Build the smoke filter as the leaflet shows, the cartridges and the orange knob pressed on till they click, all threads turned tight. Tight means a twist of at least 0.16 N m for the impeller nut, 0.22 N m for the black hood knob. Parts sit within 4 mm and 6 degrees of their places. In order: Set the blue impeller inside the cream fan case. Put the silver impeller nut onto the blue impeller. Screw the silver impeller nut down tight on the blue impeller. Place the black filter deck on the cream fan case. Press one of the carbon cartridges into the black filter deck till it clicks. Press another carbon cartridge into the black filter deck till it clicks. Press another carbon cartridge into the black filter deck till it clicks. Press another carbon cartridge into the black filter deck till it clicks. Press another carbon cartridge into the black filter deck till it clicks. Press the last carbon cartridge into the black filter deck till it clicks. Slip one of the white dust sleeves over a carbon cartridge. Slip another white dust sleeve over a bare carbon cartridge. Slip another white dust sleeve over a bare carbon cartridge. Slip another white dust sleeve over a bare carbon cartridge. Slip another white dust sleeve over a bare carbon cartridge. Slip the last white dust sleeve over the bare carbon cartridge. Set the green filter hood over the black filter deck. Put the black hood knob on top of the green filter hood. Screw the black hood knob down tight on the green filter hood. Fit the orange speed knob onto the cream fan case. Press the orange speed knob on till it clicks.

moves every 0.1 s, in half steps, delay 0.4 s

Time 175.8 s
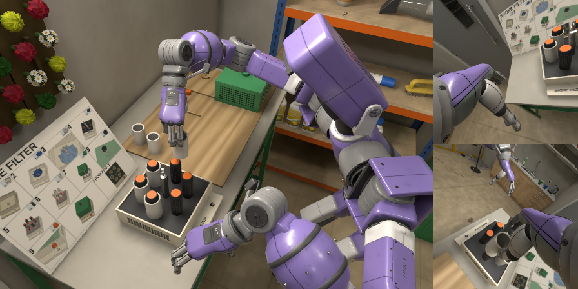C547 R479657401501600500496500400037t514520624i524572626m506571625r490543556e520636477 L498673328500600500599500511096t515512623i521394624m504394625r487393622e574651282

R498524459
R499524480
R500516494
hold
Rt503518496i498489497m501493498
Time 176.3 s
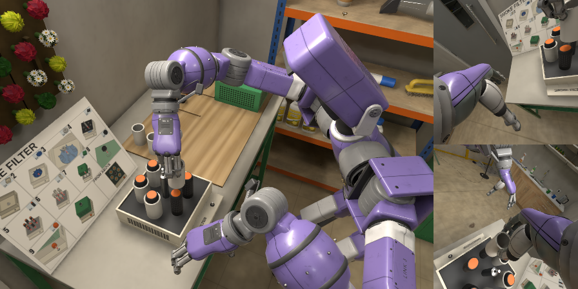C547 R478659379500600500504500400037t514520624i524572626m506571625r490543556e516635457 L498673328500600500599500511096t515512623i521394624m504394625r487393622e574651282

hold
R499502502
R496510500499500497500
R494520500500500494500
R496524500
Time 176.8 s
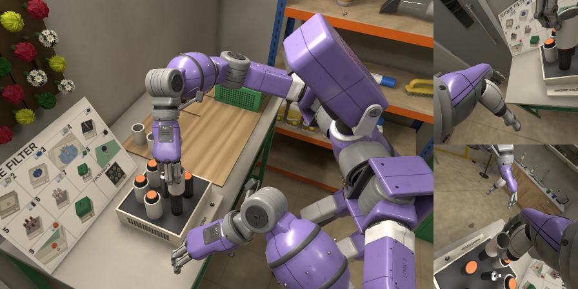C547 R478661378500600500504500400037t515520624i524572626m506571625r490543556e516636457 L498673328500600500599500511096t515512623i521394624m504394625r487393622e574651282

R498522499
R500520500
R500522500
R499530502
R500538500e497514509
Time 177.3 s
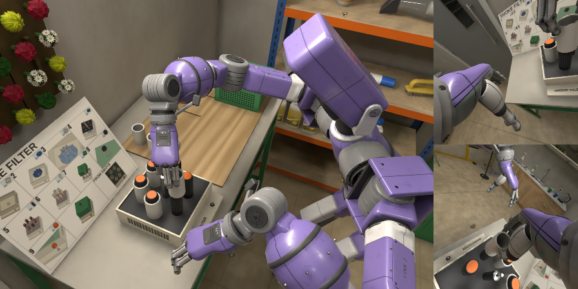C547 R477665378503600500504500400037t516519624i524572625m507571625r490543556e515639457 L498673328500600500599500511096t515512623i521394624m504394625r487393622e574651282

R500548500e500520513
R500554500e497526509
R500560500e497532509
R500556500e496530505
R502544501e498522506
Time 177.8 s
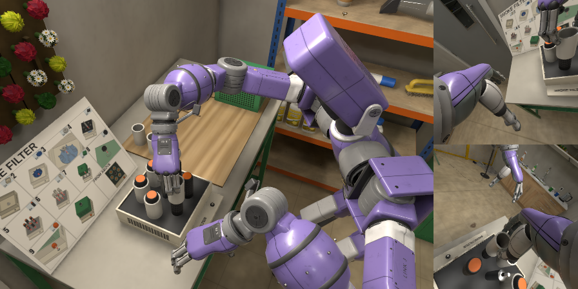C547 R477672378503600500504500400037t516519624i524572625m507571625r490543556e515642458 L498673328500600500599500511096t515512623i521394624m504394625r487393622e574651282

R502532501e499514504
R502524501t501518496
R501514503
hold
R500502500
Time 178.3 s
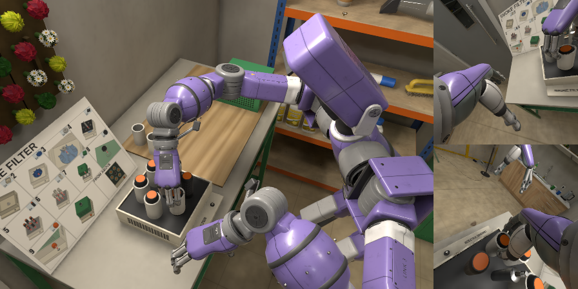C547 R477686378502600500504500400037t515519624i524573625m507571625r490543556e514649460 L498673328500600500599500511096t515512623i521394624m504394625r487393622e574651282

R500502500
hold
Rt502513498i499492499m500494499
R499502502500502500500t501505500i500497500m500498500
R499502502500504500500t500499500i500501500m500501500
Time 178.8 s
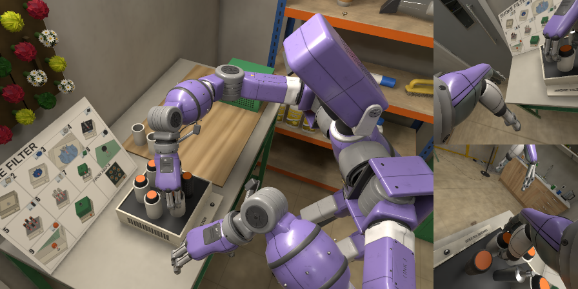C547 R477688378503600500504500400037t514520624i524572625m507571625r490543556e514650461 L498673328500600500599500511096t515512623i521394624m504394625r487393622e574651282

R502502501500506500500t500499500
R502500501500508500500t500498500i500502500m500502500
R499482502t500498500i500502500m500502500
R496462505t501495500i500506500m500507500r500499502
R493440512500502500500t501490500i500511500m500514499r500499505
R489428524500504500500t501490500i500511500m500513500r500499506
R477428545500512500500m500508500r500499506e507460522
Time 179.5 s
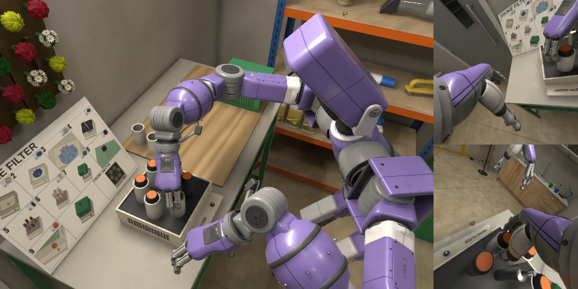C547 R477688378502600500500500400042t514517624i524575626m507573625r490543556e515650462 L498673328500600500599500511096t515512623i521394624m504394625r487393622e574651282

R466436569500522500500t500497500r500499505e510462536
R456454590502530501500r500499504e514472550
R449472603502534501500e517482558
R444488611500536500500
R445498610500536500500
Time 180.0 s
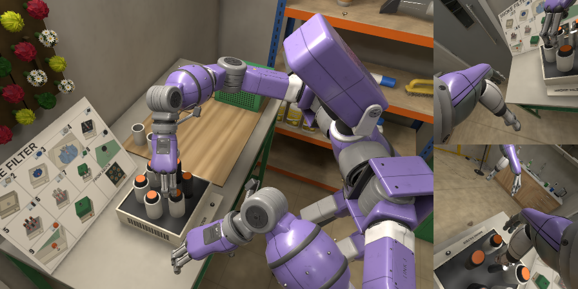C547 R475673383502600500495500400065t515507624i524587626m507587625r490541562e516643464 L498673328500600500599500511096t515512623i521394624m504394625r487393622e574651282

R444502611502536501500
R444502611502536501500e520500544
R443502613501536503500e520496539
R445504610501536503500e513496528
R443508613502536501500e511504521
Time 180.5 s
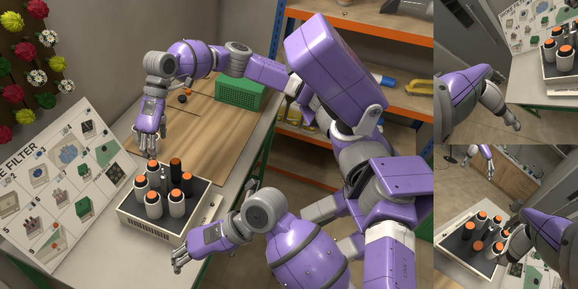C547 R462667410502600499466500406067t515506624i524587626m507588625r490540566e520640479 L498673328500600500599500511096t515512623i521394624m504394625r487393622e574651282

R446514606502534501500e508506514
R448532600501534503500e507510515
R453554592501532503500
R464572574502524501500
R474584552502514501500
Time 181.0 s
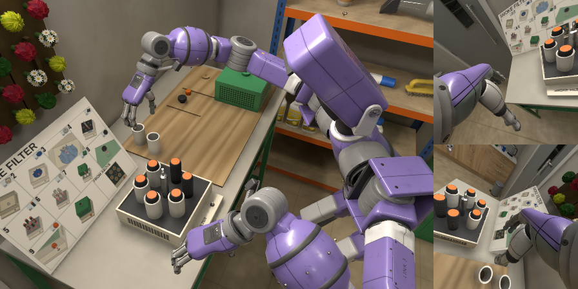C547 R447668440501600499437500422067t515506624i524588626m507588625r490540566e524640487 L498673328500600500599500511096t515512623i521394624m504394625r487393622e574651282

R484576526
R493566514
R498550506
R499534502
R500518500
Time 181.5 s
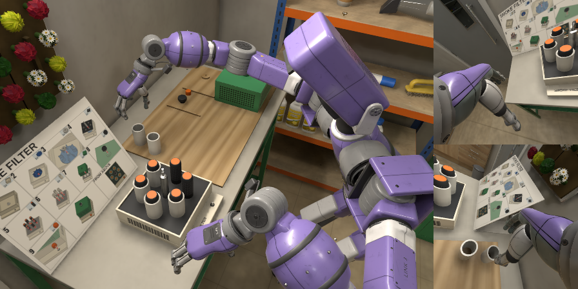C547 R436684462501600500420500440067t515506624i524588626m507588625r490540566e525648490 L498673328500600500599500511096t515512623i521394624m504394625r487393622e574650282

hold
hold
R503512499500502500500t500503500i500498500m500497500
R503524499t500505500i500496500m500495500
R503532499
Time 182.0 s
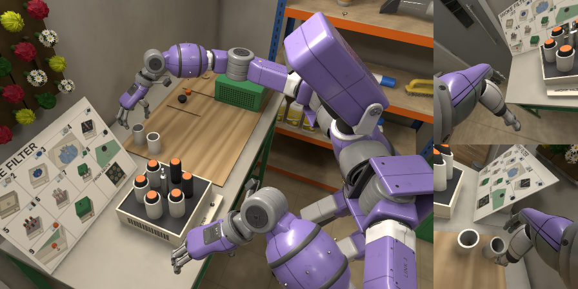C547 R435694463500600500420500440067t515506624i524588626m507588625r490540566e525652491 L498673328500600500599500511096t515512623i521394624m504394625r487393622e574650282

R500530500t500505500i500496500m500495500
R500526500t500504500i500495500m500495500e501504503
R500522500t500504500m500495500
R500512500t500504500i500495500m500495500
Rt500504500i500495500m500495500
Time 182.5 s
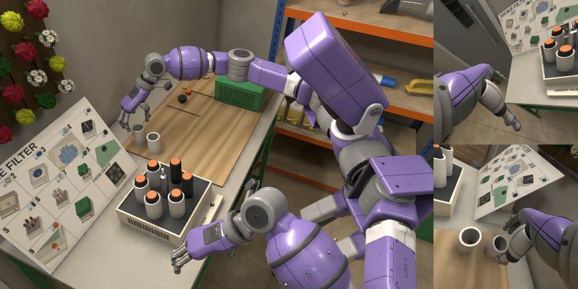C547 R436699463500600500420500441058t515510624i524584626m507583625r490540566e526655492 L498673328500600500599500511096t515512623i521394624m504394625r487393622e574650282

Rt500504500i500495500m500495500
Rt500504500i500494500m500495500
Rt500504500i500494500m500494500
Rt500499500i500494500m500499500
Rt500503499i499498499m500498499
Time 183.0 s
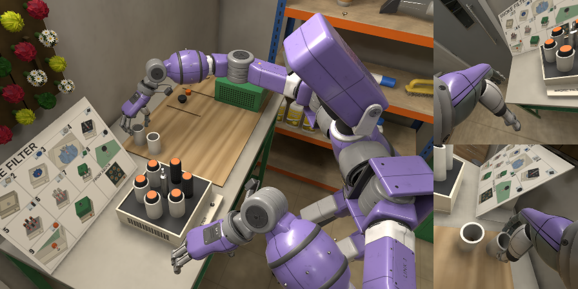C547 R436703463500600500420500441047t515515624i524578626m506576625r490540566e526655492 L498673328500600500599500511096t515512623i521394624m504394625r487393622e574650282

R500498500t501511498i499496499m500496498r500500499
R500486500t501518497i499494498m500493497r500500497
R501470498
R503450497i499493499m499492498r500500497
R505436493i499493499r500500497
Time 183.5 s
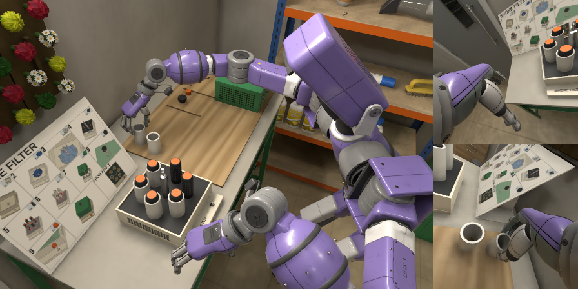C547 R436703463500600500420500441041t515515625i524571626m507573626r490540566e526655492 L498673328500600500599500511096t515512623i521394624m504394625r487393622e574650282

R511420483500496500500
R519410471500492500500t502516497i499492498m500492498r500500497
R532408454500488500500
R544412438498484499500r500501497e508456503 Le500498500
R554428422499482497500t501517497
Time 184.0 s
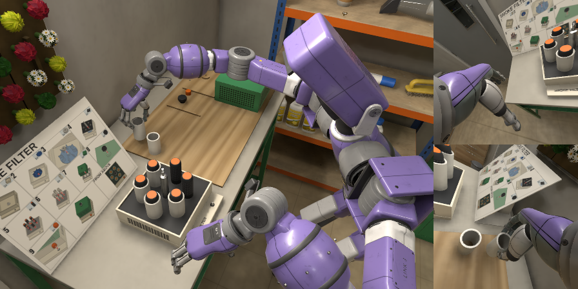C547 R436691462500600500420500440038t515518624i524572625m506572625r490540561e526649493 L498673328500600500599500511096t515512623i521394624m504394625r487393622e574651282

R562444412501480498500t501518497m500492498r500501498
R564460407500482500500r500501499
R564466407500482500500
R564470407499482497500e500478489
R565472405499482497500i499491498m500491497r500501499
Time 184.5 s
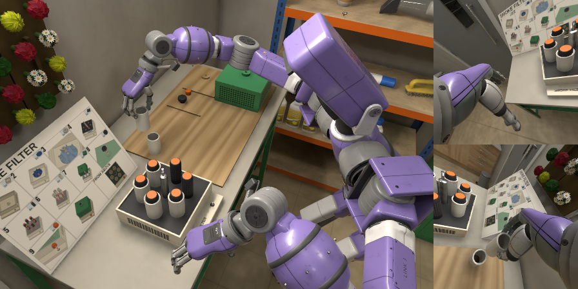C547 R445671449500600500427500432038t515518624i524571625m506572625r490541558e527641493 L498673328500600500599500511096t515512623i521394624m504394625r487393622e574650282

R560478411498484499500
R555482420500486500500
R545488436
R539494446498496499500
R527502463
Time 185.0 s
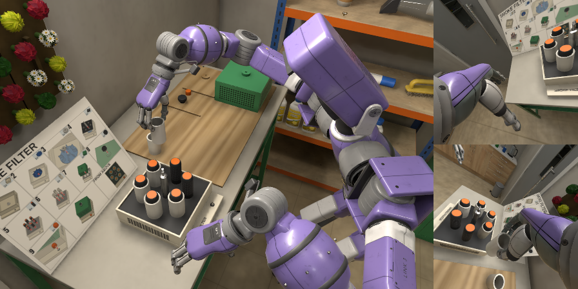C547 R464661421500600500440500420038t515519624i524571625m506572625r490543556e527635490 L498673328500600500599500511096t515512623i521394624m504394625r487393622e574650282

R515508478
R506508489
hold
hold
hold
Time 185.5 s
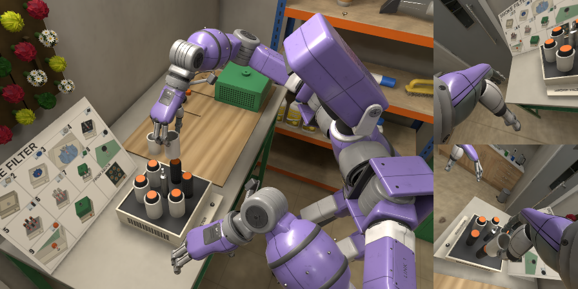C547 R474659408500600500445500417038t515519624i524571625m506572625r490543556e526634487 L498673328500600500599500511096t515512623i521394624m504394625r487393622e574650282

R504512500502500501500e502492501
R508524496506498502500e503496503
R505524498e498504499
R501522498
R500520500
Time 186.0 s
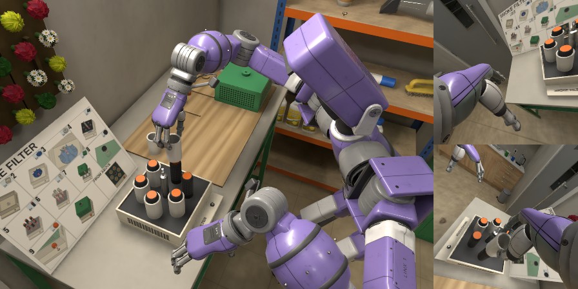C547 R474660406500600500445500417038t515519624i524571625m506572625r490543556e525634487 L498673328500600500599500511096t515512623i521394624m504394625r487393622e574650282

R500522500
R500528500
R500538500
R500548500
R500556500
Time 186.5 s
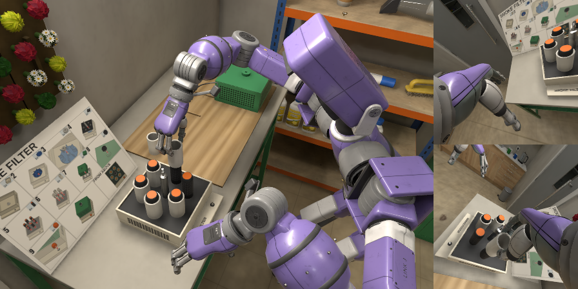C547 R475667406499600502445501416038t515519624i524571625m506572625r490543556e525636488 L498673328500600500599500511096t515512623i521394624m504394625r487393622e574650282

R500560500e501520509
R500556500
R502544501
R502534501
R500522500
